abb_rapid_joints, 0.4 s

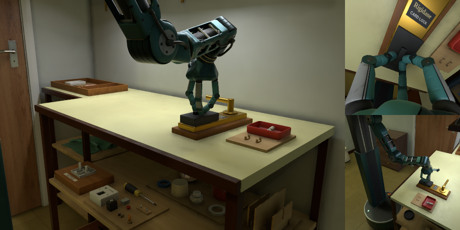R joints -9 27 77 40 -97 103, 521 137 77, 0 -1 -100, 4 -100 1, 12, tips 0 -24 152, 7 4 149, -8 5 152. Torso joints 736. Base. Camera -121 -524 288, 60 76 -24, 78 -62 0
MoveAbsJ [-8.7,26.9,76.6,39.6,-96.5,103.3], vmax, fine, tool0;
g_MoveTo 11.6;
Set_thumb [0.0,-24.5,152.5];
Set_index [7.4,4.3,148.5];
Set_middle [-8.1,4.7,152.1];
Set_torso [735.9];
Set_base [0.0,0.0,0.0];

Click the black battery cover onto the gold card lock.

MoveAbsJ [-8.6,27.5,90.7,41.7,-107.9,113.0], vmax, fine, tool0;
g_MoveTo 64.5;
Set_thumb [0.0,-47.0,152.1];
Set_index [34.5,20.0,152.0];
Set_middle [-36.0,20.8,152.3];
